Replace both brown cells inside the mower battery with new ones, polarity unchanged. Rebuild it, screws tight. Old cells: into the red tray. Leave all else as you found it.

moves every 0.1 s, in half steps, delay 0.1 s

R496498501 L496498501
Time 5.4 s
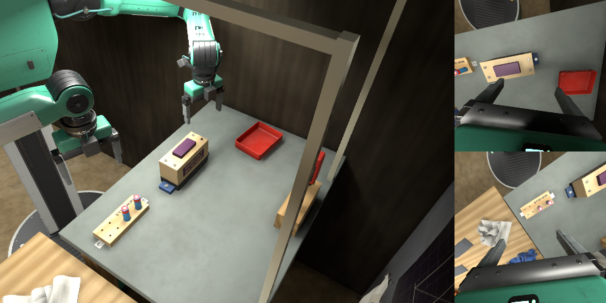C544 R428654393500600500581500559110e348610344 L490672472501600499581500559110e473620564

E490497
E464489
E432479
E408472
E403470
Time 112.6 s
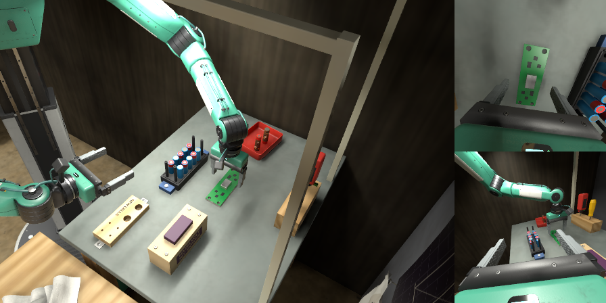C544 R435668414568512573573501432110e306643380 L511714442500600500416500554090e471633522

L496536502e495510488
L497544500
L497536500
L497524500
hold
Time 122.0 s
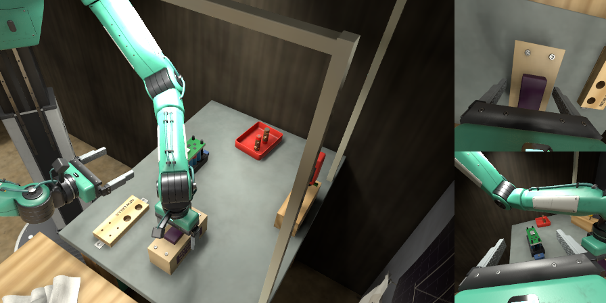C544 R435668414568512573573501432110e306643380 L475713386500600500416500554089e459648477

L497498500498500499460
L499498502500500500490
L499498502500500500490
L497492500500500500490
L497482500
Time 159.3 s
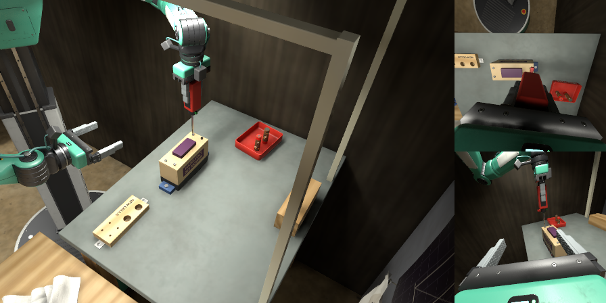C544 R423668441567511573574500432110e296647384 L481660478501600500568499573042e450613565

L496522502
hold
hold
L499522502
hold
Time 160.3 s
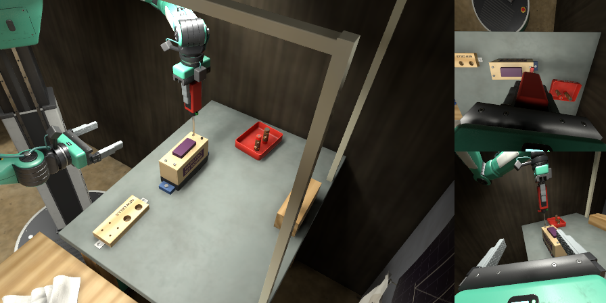C544 R423668441567511573574500432110e296647384 L481660477502600499568499573042e450613565

hold
hold
hold
L495516503500500503500
L495514503
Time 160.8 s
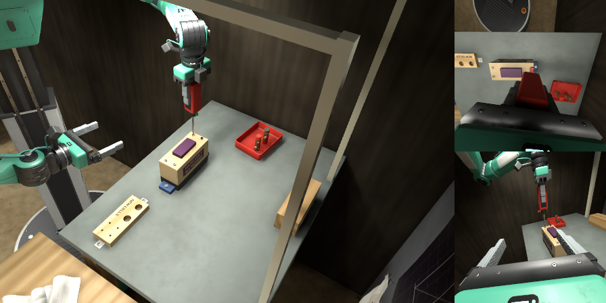C544 R423668441567511573574500432110e296647384 L481661478501600500568500573042e450613565

hold
hold
hold
hold
hold
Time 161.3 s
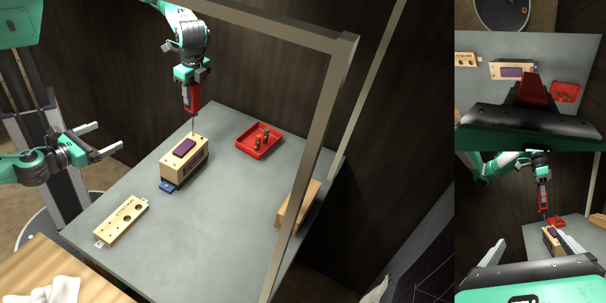C544 R423668441567511573574500432110e296647384 L481661478501600500567500575042e450613565

hold
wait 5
L495500503
L495486503
L496470502
L498454499
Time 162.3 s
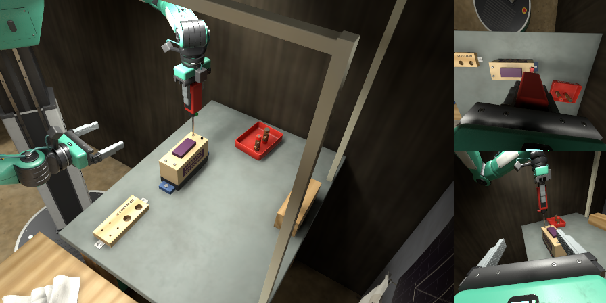C544 R424668441567511573574500432110e296647384 L482661478501600499567500574042e449613566

L516450487
L533480475
L535504477
L524514486
L508510496
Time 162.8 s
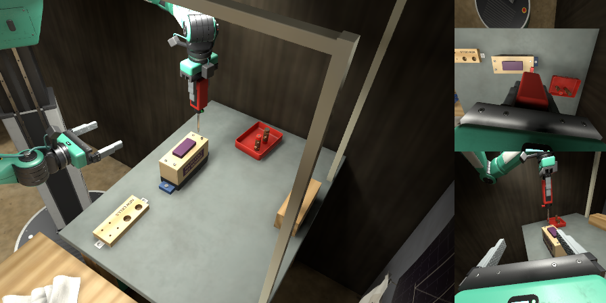C544 R423668441567511573574500432110e295647384 L487656474500600500568500573042e458612561

hold
L493494502
hold
hold
L500504500
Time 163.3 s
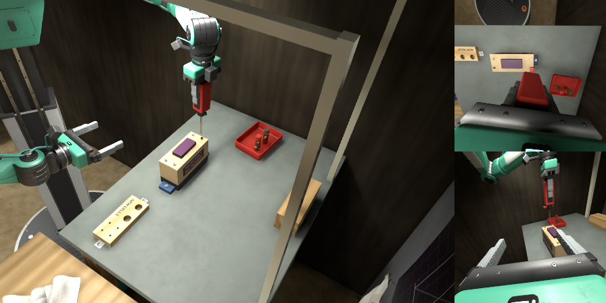C544 R423668442567511573574500432110e295647384 L489657473500600500568500573042e458612561

L500510500498500499500
L497512500
L494512501
L496512502
L497516500
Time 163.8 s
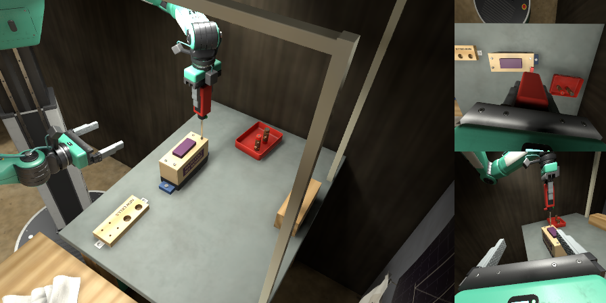C544 R423668442567511573574500432110e296647384 L489660473501600499568500573042e457613561

L497518500
hold
hold
hold
hold
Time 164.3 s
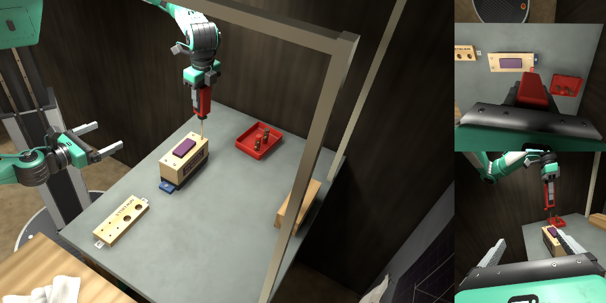C544 R423668441567511573574500432110e296647384 L489660472501600500568499573042e458613560

hold
hold
L497518503
hold
hold
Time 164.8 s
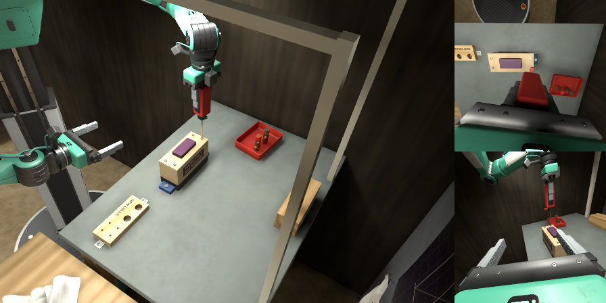C544 R423668441567511573574500432110e296647384 L489661472501600500568499573042e458613560

hold
L497518503
hold
L497518503
hold
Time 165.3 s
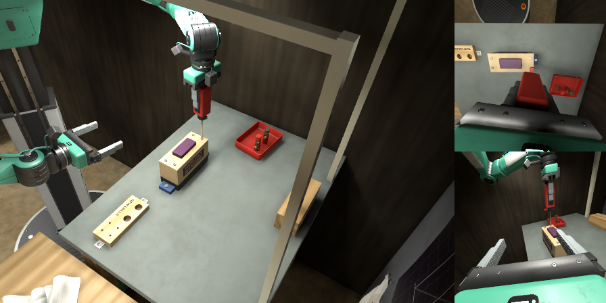C544 R423668441567511573574500432110e296647384 L489661473501600500568500573042e458613560

L496518502
hold
L497518503
hold
hold
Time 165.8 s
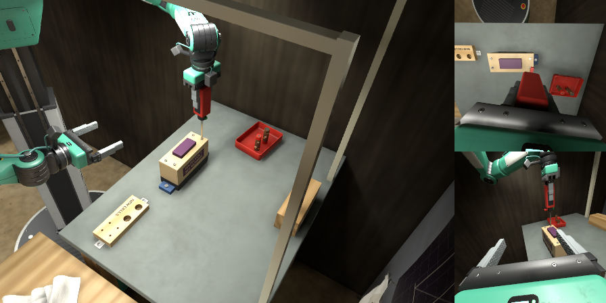C544 R423668441567511573574500432110e296647384 L489661473501600500568499573042e458613560

hold
hold
hold
hold
L496514502
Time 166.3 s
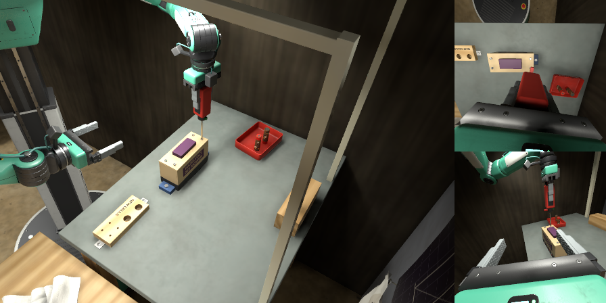C544 R423668441567511573574500432110e296647384 L489661473501600500568500573042e458613560

hold
hold
hold
hold
hold
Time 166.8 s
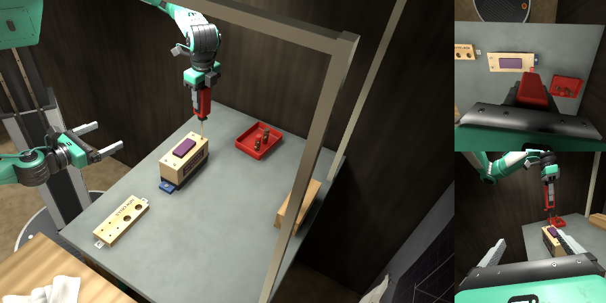C544 R423668441567511573574500432110e296647384 L489661473501600500567499574042e458614560

hold
hold
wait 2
L496502502
L496488502
L496470502
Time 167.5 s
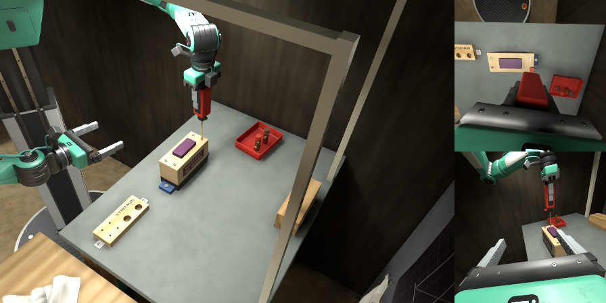C544 R424668441567511573574500432110e296647384 L489662473501600500567500574042e457614561

L496454499
L486444489
L473462476
L462486448
L454494421e580478447
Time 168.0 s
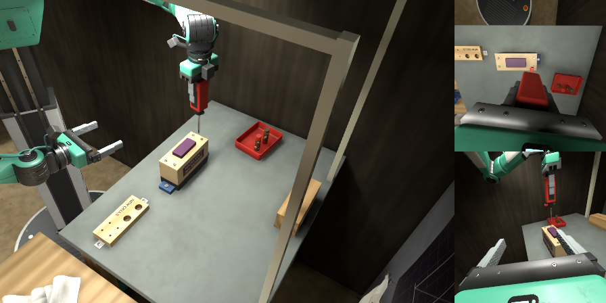C544 R423668442567511573574500432110e295647384 L486654469501600499568500573042e460613559

L445498409500500500500e603456431
L440500409
L442498419
L449498433
L466508459
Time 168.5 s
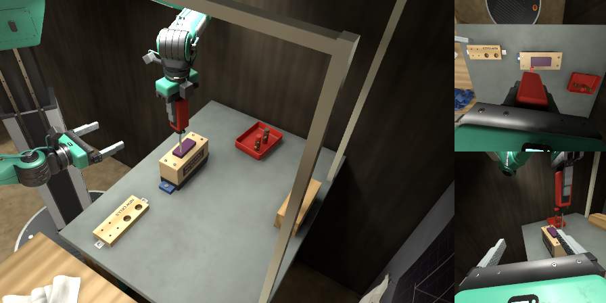C544 R424668441567511573574500432110e296647384 L472654445501600500568500573042e483607540

L482518480
L491514495
L497504500
hold
hold
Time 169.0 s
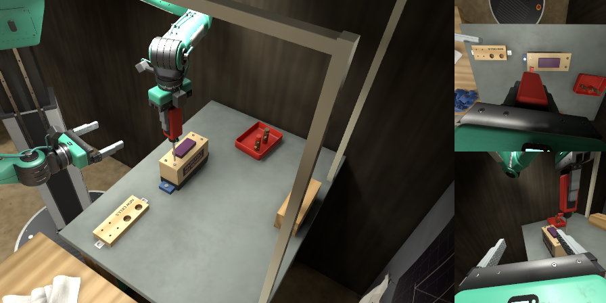C544 R423668442567511573574500433110e296647384 L469657441500600499568501573042e484611533

L494504501501500498500
L494510501
L494512501
L497512500
L496514502
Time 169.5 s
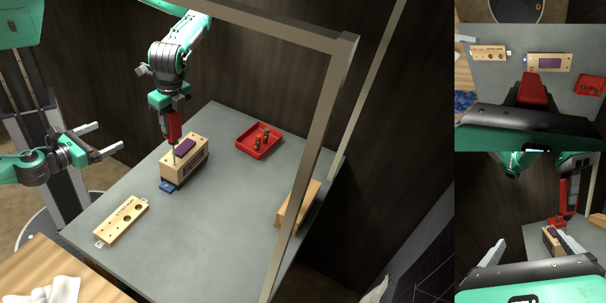C544 R423668441567511573574500432110e296647384 L469660441501600500568500573042e484612532

L496516502
L499518502
hold
hold
hold
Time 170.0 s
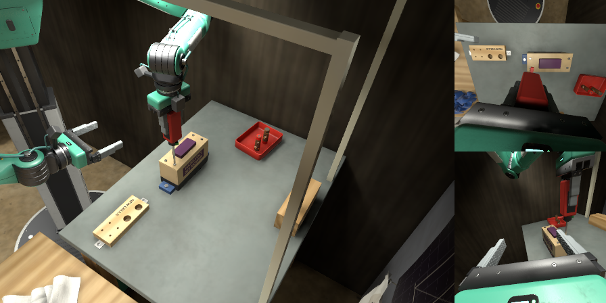C544 R423668442567511573574500432110e296647384 L468660441501600500568499573042e484612532

hold
hold
hold
hold
L497518503
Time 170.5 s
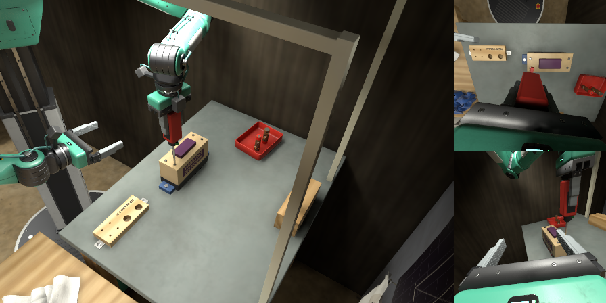C544 R423668442567511573574500432110e296647384 L469661441501600500568499573042e484613532

hold
hold
L499518502
hold
hold
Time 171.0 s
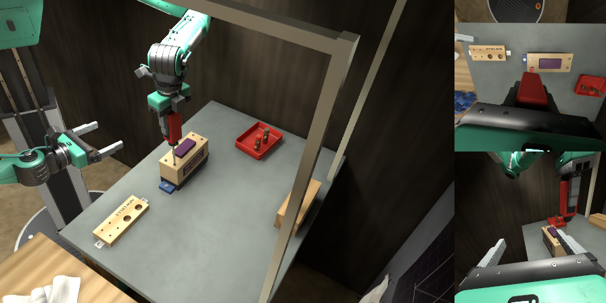C544 R423668442567511573574500432110e296647384 L468661441501600500568499573042e484613532

L497518503
hold
L499518502
L499518502
hold
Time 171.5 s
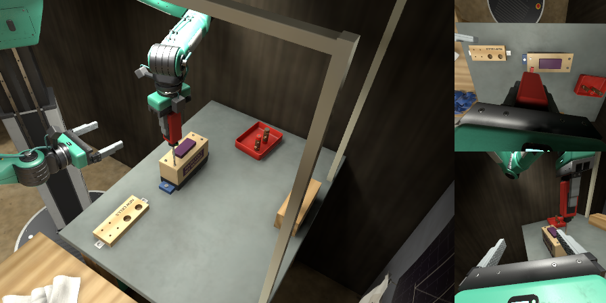C544 R423668442567511573574500432110e296647384 L468661441501600500568499573042e483613532

hold
hold
hold
hold
hold
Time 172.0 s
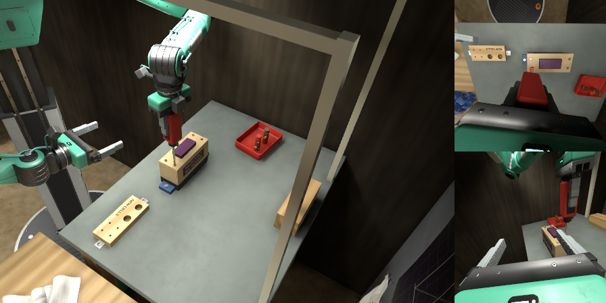C544 R423668442567511573574500432110e296647384 L468661441501600500568499573042e483613532

hold
hold
hold
hold
hold
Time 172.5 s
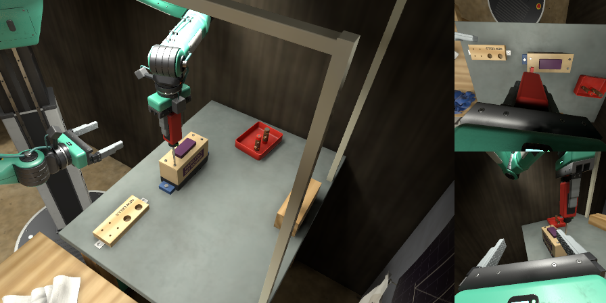C544 R423668442567511573574500432110e296647384 L468662441501600500567499574042e483613532

hold
hold
hold
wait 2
L497498503
L499478502
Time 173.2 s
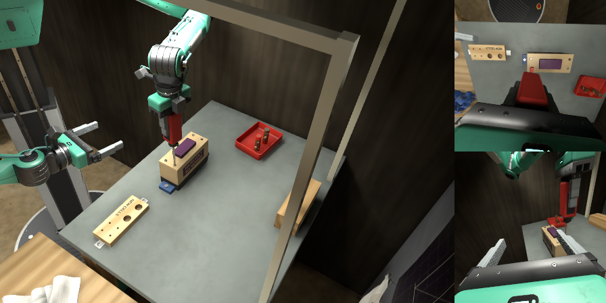C544 R423668442567511573574500432110e296647384 L469662441501600500567499574042e483613532

L502442501
L511408499e540442489
L538420498500500497500e546420491
L572460491500496500500e531442497
L597490489500494500500
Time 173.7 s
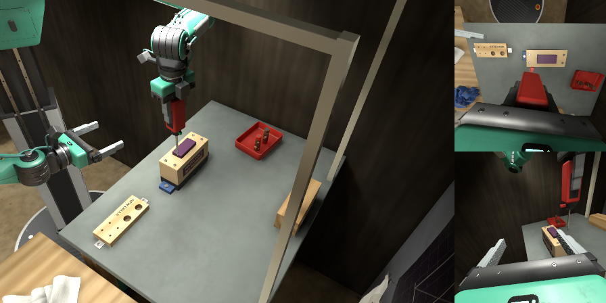C544 R423668442567511573574500433110e295647384 L473649440501600499568500574042e490603532

L608508488500494500500
L608512488
L605512488500496497500
L604512487500494497500
L604512487501494498500
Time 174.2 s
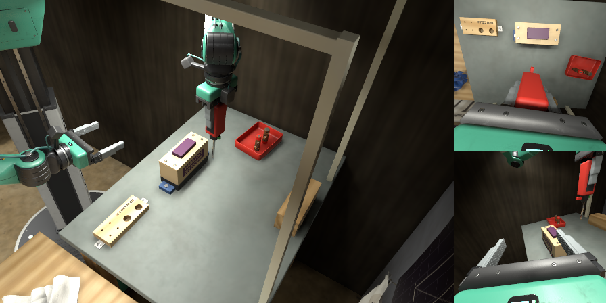C544 R424668441567511573574500432110e295647384 L502650437500600500564500577042e493598530

L605510485501494498500
L607512486498496499500
L607512486498496499500
L605512485500494497500
L605510485500494497500
